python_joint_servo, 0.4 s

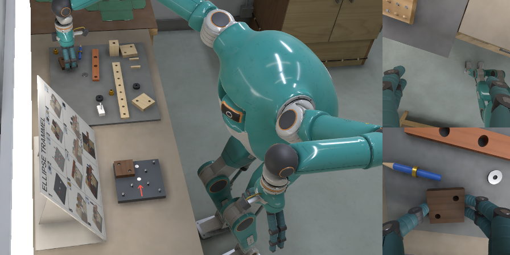R joints 112 92 -97 75 108 -77 -82, 531 -520 26, 0 1 -100, 7 100 1, 53, tips 0 -35 145, 12 35 147, -12 35 146. L joints 68 133 -30 106 -53 95 -78, 353 463 238, 0 0 -100, 0 -100 0, 126, tips 0 75 145, 12 -74 147, -12 -74 147. Torso joints 376. Base. Camera 929 986 1339, -37 -57 -73, -89 46 9
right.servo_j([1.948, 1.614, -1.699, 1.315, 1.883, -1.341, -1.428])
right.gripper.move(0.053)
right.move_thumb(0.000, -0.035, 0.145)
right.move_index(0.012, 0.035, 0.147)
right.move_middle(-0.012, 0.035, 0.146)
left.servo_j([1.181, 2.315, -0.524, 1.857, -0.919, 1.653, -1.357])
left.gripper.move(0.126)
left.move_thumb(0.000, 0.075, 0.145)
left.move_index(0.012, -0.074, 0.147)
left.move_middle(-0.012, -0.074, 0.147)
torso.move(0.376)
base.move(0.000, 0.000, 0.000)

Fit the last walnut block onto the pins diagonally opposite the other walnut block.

right.servo_j([1.980, 1.625, -1.675, 1.321, 1.873, -1.396, -1.416])
right.gripper.move(0.038)
right.move_thumb(0.000, -0.017, 0.141)
right.move_index(0.012, 0.021, 0.144)
right.move_middle(-0.012, 0.021, 0.144)
left.servo_j([1.182, 2.315, -0.524, 1.857, -0.919, 1.653, -1.357])
